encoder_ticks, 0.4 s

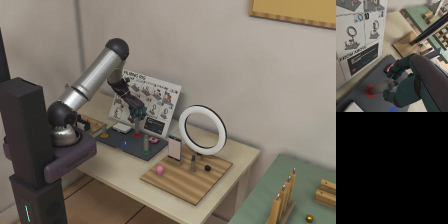R joints 7 56 37 92 104 -71 -43, 571 54 867, -1 0 -100, 32 -95 0, 27, tips 15 26 124, 24 68 125, 7 67 125, -10 40 66, -21 39 59. Torso joints 703. Base. Camera -679 -1016 1781, 72 50 -47, 58 -81 2
2128,2685,2468,3093,3228,1243,1559,27,15,26,124,24,68,125,7,67,125,-10,40,66,-21,39,59,703,0,0,2048

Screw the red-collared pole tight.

2227,2607,2463,3270,2940,1543,1353,18,15,27,125,24,58,126,7,63,125,-10,40,66,-22,39,59,703,0,0,2048
